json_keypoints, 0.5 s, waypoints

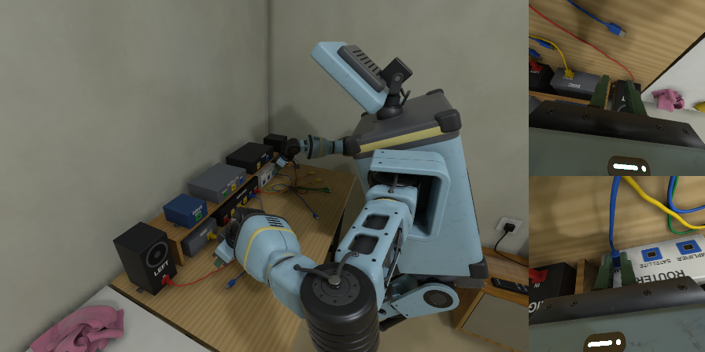R 631 -341 35, 50 0 -87, 0 100 0, 13. L 461 409 139, 50 0 -87, 0 100 0, 28. Base. Camera 105 805 706, 41 -78 -48, -89 -46 -1
{"right": {"points": [571.3, -341.3, 138.9, 631.2, -357.7, 35.0, 631.1, -324.9, 34.9]}, "left": {"points": [400.5, 409.2, 242.5, 460.6, 432.8, 138.6, 460.5, 385.0, 138.7]}, "base": [0.0, 0.0, 0.000]}

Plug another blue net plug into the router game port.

{"right": {"points": [569.9, -340.1, 139.6, 630.3, -364.6, 35.9, 630.1, -315.8, 35.8]}, "left": {"points": [400.3, 409.5, 242.3, 460.5, 433.1, 138.5, 460.3, 385.3, 138.5]}, "base": [-0.1, 0.0, 0.000]}
